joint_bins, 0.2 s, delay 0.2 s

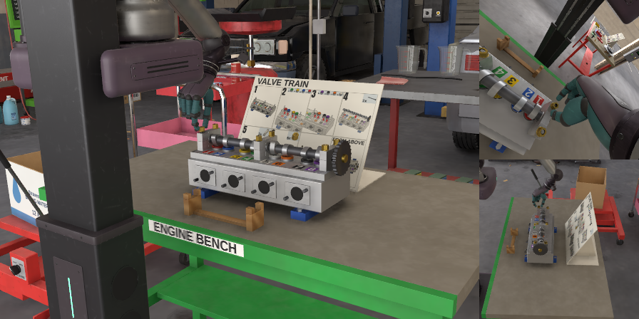R joints -46 70 -36 88 -137 -77 -15, 405 146 180, 0 1 -100, -100 -10 0, 12, tips 15 27 125, 15 66 125, 6 43 74, -10 40 66, -21 39 59. Torso joints 915. Base. Camera -735 -826 499, 77 57 -27, 59 -81 -3

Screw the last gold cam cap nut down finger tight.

86 139 101 148 132 158 58 32 128 128 128 128 128 128 128 128 128 128 128 128 128 128 128 128 128 128 128
